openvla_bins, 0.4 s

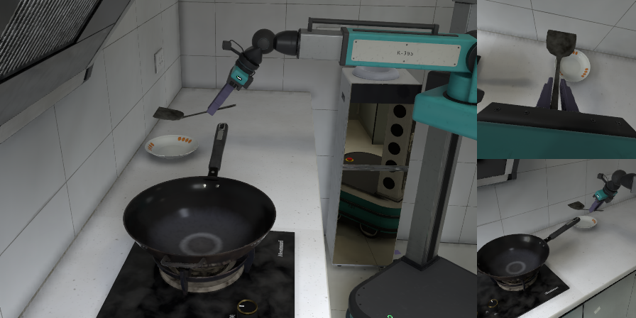R -83 -158 1565, -59 71 39, 8 -43 90, 19. Camera 719, 1 -91 -43

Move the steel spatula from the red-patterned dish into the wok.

145 128 39 129 107 113 0
